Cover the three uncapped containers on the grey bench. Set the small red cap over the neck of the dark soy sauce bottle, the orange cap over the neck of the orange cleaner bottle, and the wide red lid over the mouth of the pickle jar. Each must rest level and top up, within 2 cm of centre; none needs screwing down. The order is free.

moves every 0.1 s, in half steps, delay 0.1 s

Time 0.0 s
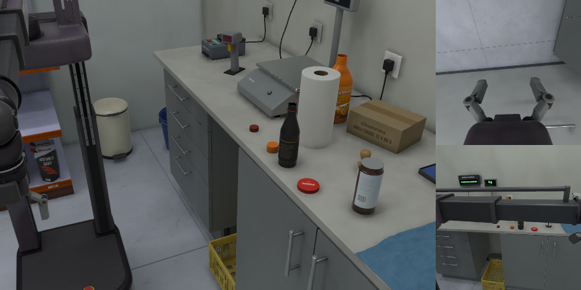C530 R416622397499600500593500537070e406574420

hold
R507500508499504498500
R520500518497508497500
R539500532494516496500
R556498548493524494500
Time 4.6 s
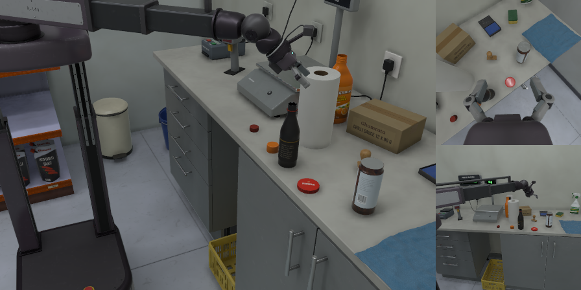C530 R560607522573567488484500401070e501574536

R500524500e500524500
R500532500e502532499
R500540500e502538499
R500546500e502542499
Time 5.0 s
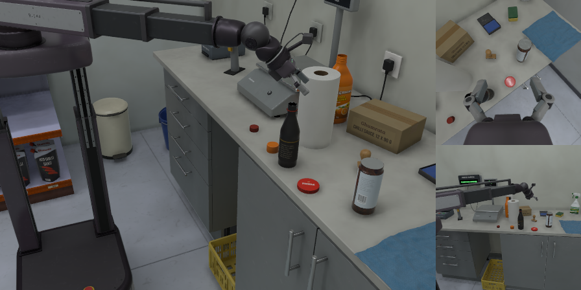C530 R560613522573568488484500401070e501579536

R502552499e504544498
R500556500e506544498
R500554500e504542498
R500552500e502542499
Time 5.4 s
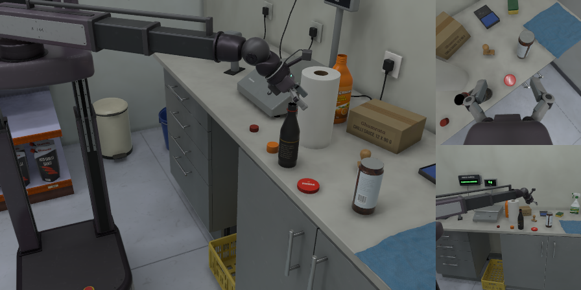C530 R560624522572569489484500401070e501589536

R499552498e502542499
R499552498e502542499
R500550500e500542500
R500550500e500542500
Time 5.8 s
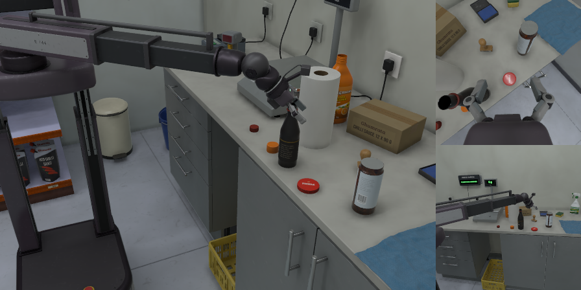C530 R560634522571569489484500401070e501599536

R500550500e502542499
R500552500e502542499
R500552500e502542499
R500552500e502542499
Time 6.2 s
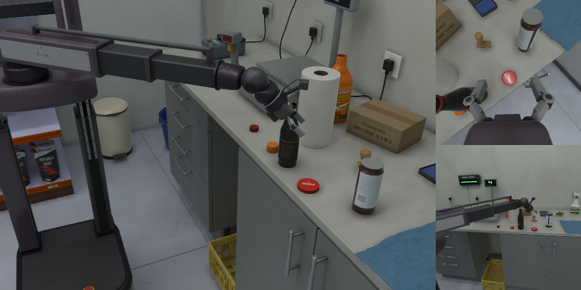C530 R560644522571569489484500401070e501609536

R500552500e502542499
R500552500e502542499
R500550500e500542500
R500550500e500542500
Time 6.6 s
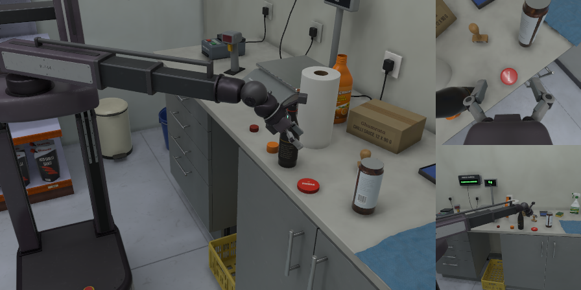C530 R560654522571569489484500401070e502619536

R500550500e500542500
R500550500e502542499
R500552500e502542499
R500552500e502542499
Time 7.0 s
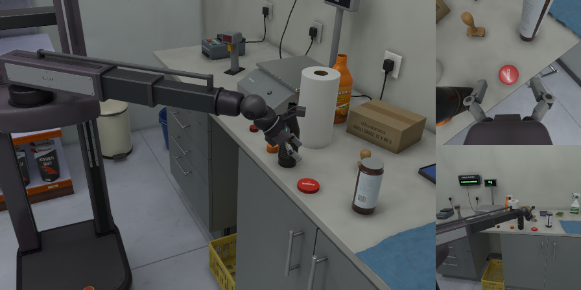C530 R560664522572569489484500401070e501629536

R500552500e502542499
R500550500e500542500
R499550498e500542500
R499550498e500542500
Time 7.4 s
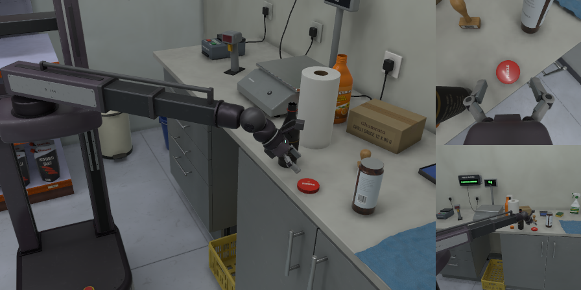C530 R560674522572569489484500401070e501639536

R500546500e498542501
R500538500e496542502
R500528500e496532502
R500518500e500518500
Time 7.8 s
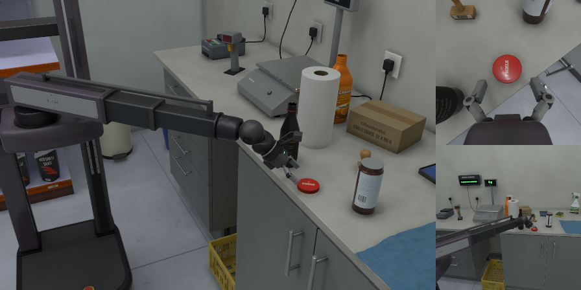C530 R560683522573568488484500401070e501649536

R500508500
hold
hold
R501504502500500504500
R505510502501500508500
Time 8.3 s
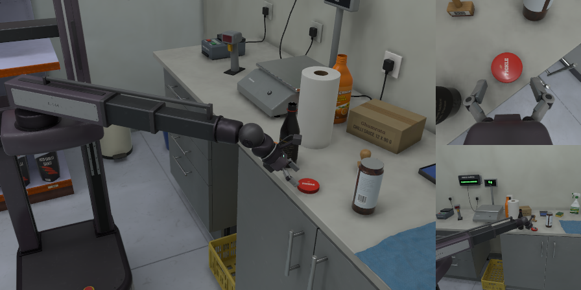C530 R560684522573567488484500401070e501651536

R512514502503500512500
R518518501502500514500
R523520499502500516500
R526518496503500518500
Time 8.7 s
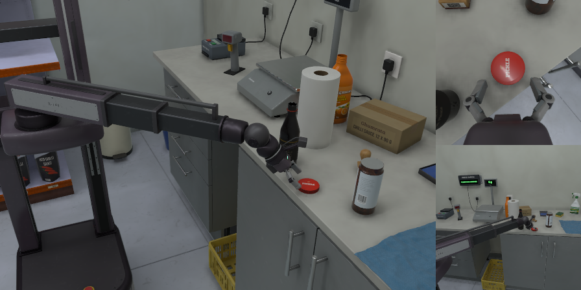C530 R562687522567573489484500401070e506651536

R526516494504500516500
R522512495503500512500
R513508499
R506504500499500503500
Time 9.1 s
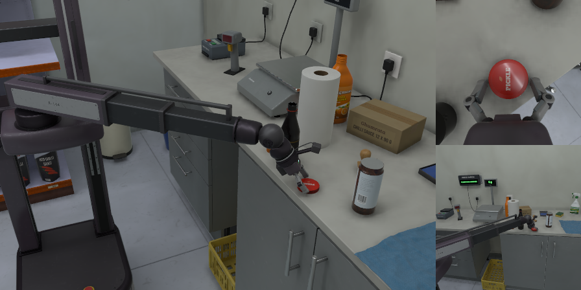C530 R568691522558581491484500401070e516651534

hold
R500500500501500502491
hold
R499498498
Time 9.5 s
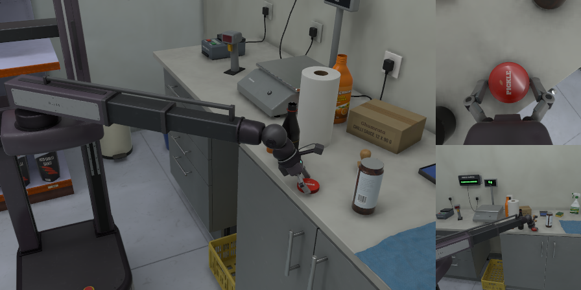C530 R569691522557582491484500401070e517651534

hold
hold
R500500500500500500495
hold
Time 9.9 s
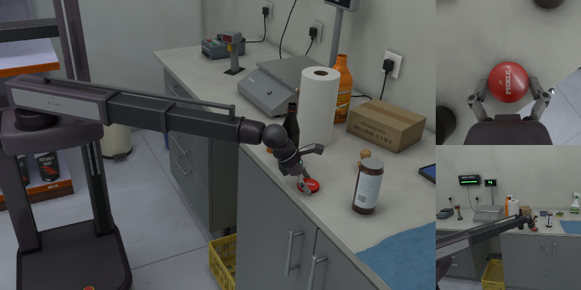C530 R569691522557582491484500401065e517651534

hold
R500496500
R500488500e500490500
R500476500e500478500
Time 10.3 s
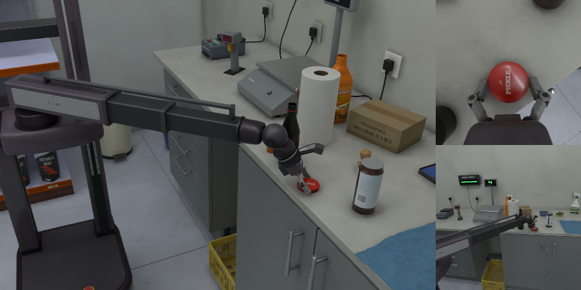C530 R569691522557582491484500401064e517651534

R500464500e500466500
R500454500e497458499
R500446500e494456500
R500444500e494456500
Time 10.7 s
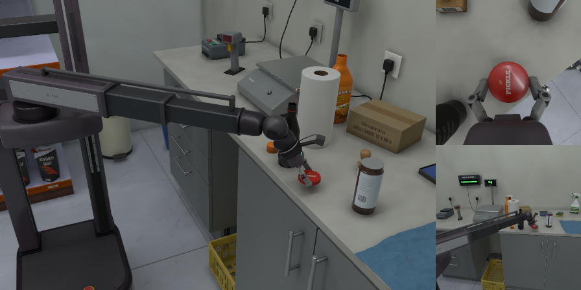C530 R569682522557582491484500401064e517644534

R500444500e496458500
R500444500e496458500
R500446500e497458499
R500448500e499458498
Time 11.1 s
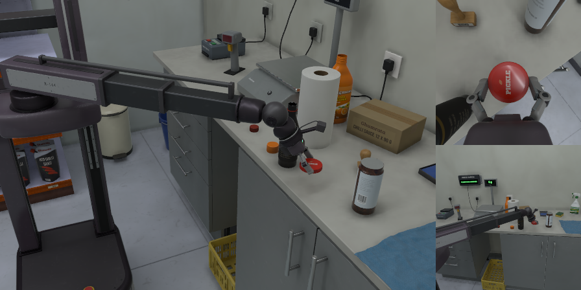C530 R569672522558581491484500401064e516634534

R500448500e499458498
R500446500e497458499
R500446500e497458499
R500446500e497458499
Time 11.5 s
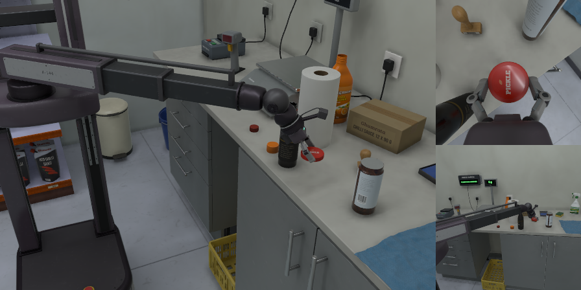C530 R569662522558581491484500401064e516624534

R500448500e499458498
R500450500e500458500
R500454500e502458499
R500466500e504462498
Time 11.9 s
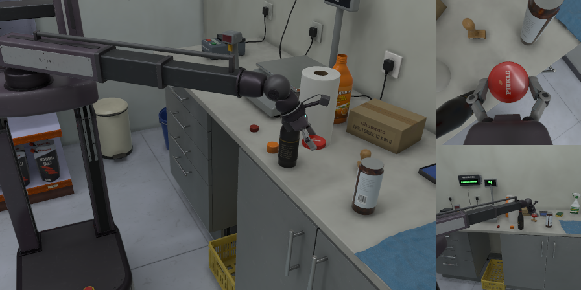C530 R569652522558581491484500401064e517614534

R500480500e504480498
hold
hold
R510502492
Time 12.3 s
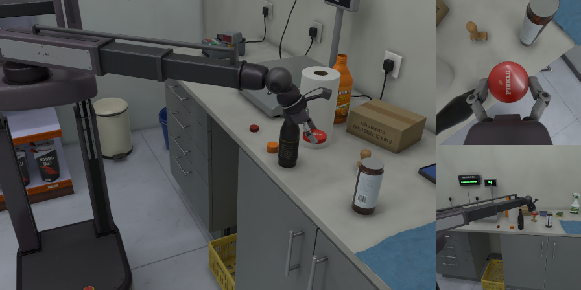C530 R569648522557582491484500401064e517608534

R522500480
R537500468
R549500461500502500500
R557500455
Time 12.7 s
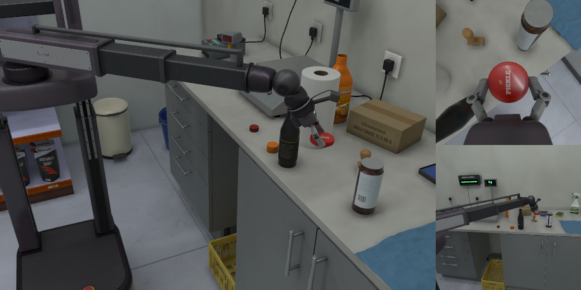C530 R575649517556582491484500401064e522608530

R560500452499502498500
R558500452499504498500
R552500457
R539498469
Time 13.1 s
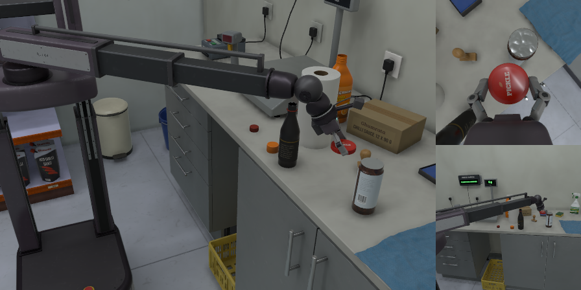C530 R588649506557582489481500402064e535609521

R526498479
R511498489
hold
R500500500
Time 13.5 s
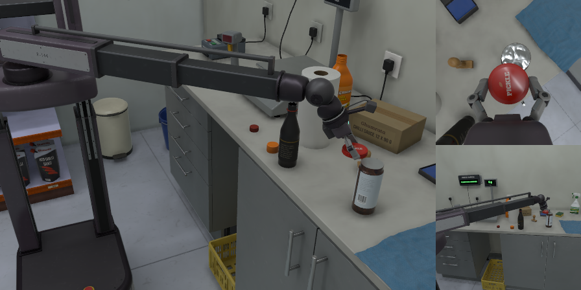C530 R593649502557582489481500402064e541609516

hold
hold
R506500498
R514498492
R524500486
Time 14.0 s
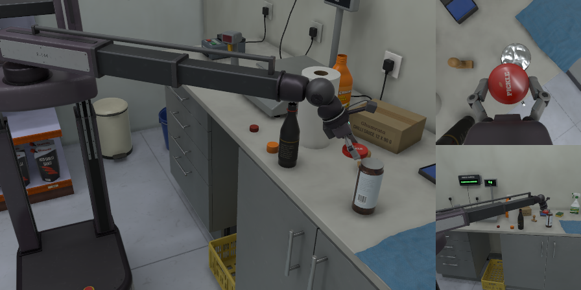C530 R593649502557582489481500402064e542609516

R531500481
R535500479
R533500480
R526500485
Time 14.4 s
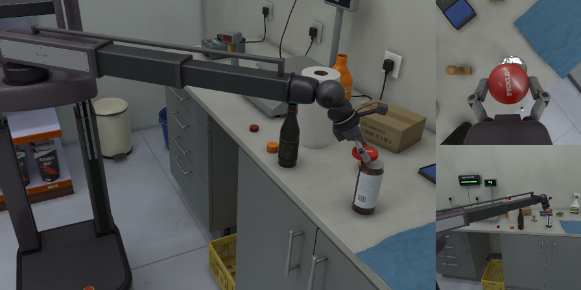C530 R600649499557582489481500402064e548609512

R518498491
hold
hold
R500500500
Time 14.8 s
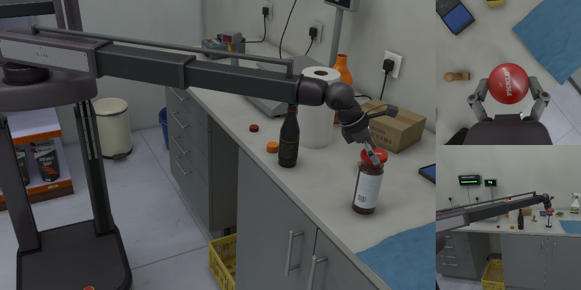C530 R604649496557582489481500402064e552609510

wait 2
R500510500e500508500
R500522500e500522500
R500532500e500530500
R500528500e500526500
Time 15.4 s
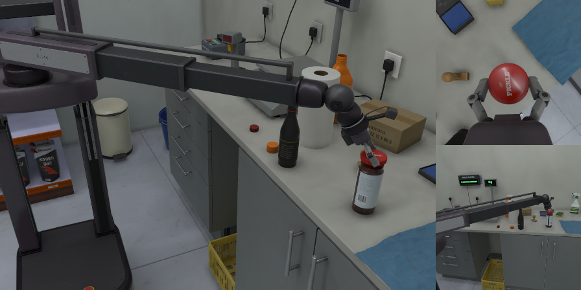C530 R604651496557582489481500402064e552611510

hold
hold
hold
hold
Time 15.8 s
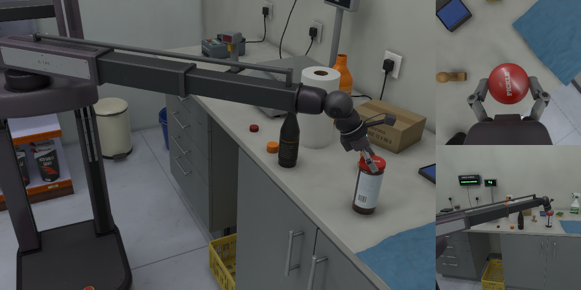C530 R604655496557582489481500402064e552615510

hold
R500500500500500500510
hold
hold
R498500501
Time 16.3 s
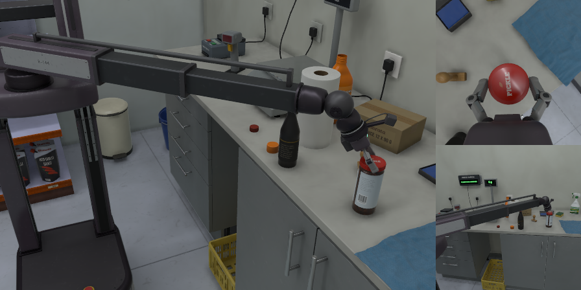C530 R604655496556582489481500402069e553615510

hold
hold
hold
R496492500499500492500
R490484502496502484500
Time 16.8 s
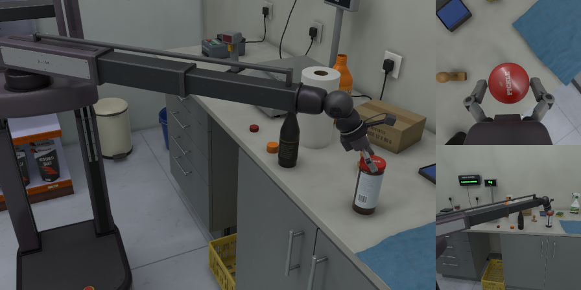C530 R604655496556582489481500402070e552615510

R484478502497502482500
R486478503497500482500
R492484501497500486500
R492488501498500490484
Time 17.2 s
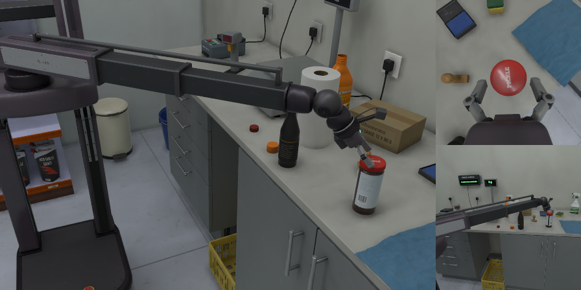C530 R601651497566574487481500402070e545615512

R480494504
R464498508
R439500514
R417500519500502500500
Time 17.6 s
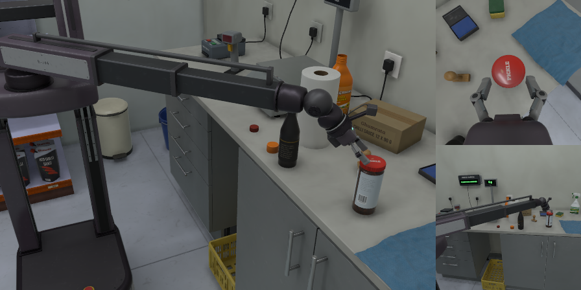C530 R597649498569571486481500402054e539615513

R404500524
R402500529
R402502536
R402502540499502503500
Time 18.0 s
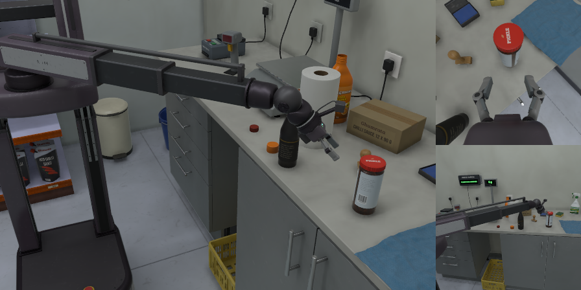C530 R577649503569571486480500402054e519615519

R404502546
R408500550501498502500
R412502555
R417502562500498500500
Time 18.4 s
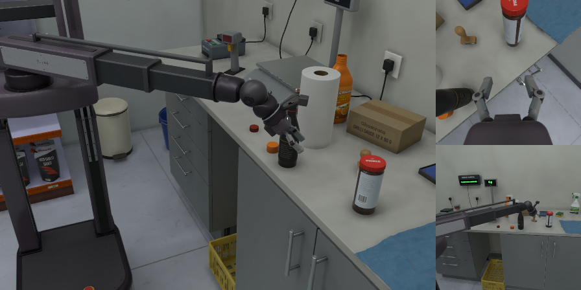C530 R555649513569571485480500402054e498614529

R423502570500496500500
R428502577501494502500
R437500584501492502500
R445500587501490502500
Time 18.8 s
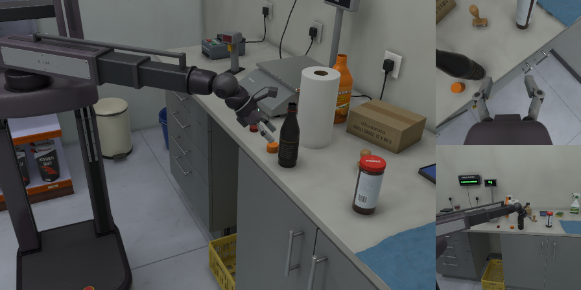C530 R537650528569572488482500402054e480615543

R453502592501490502500
R462502598501488502500
R472502600500486500500
R479500602500486500500
